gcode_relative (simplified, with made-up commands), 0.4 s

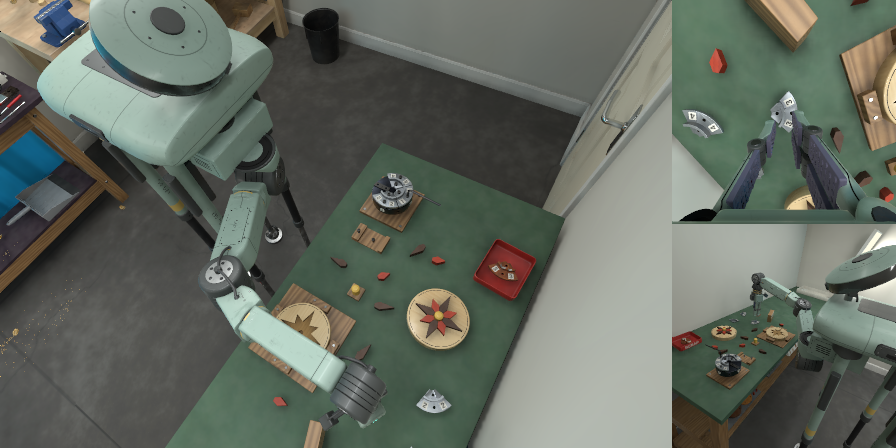R 752 -339 86, 0 0 -100, -89 46 0, 20. Base. Camera 815 -370 996, -34 35 -87, 84 53 -11

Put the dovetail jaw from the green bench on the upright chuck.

G91 G1 X1.7 Y0.1 Z-3.8 A0.0 B0.0 C-0.1 S20.0
